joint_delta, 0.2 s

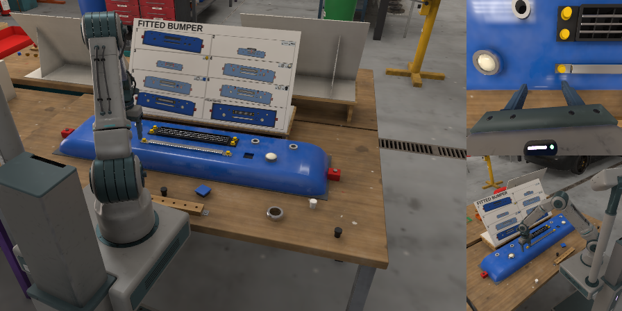R joints -36 38 1 102 0 40 22, 477 307 112, 0 0 -100, 25 -97 0, 70. Torso joints 578. Base. Camera -504 -560 890, 75 33 -57, 41 -91 0

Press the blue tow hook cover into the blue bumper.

R537462491587509450491500 B500500500
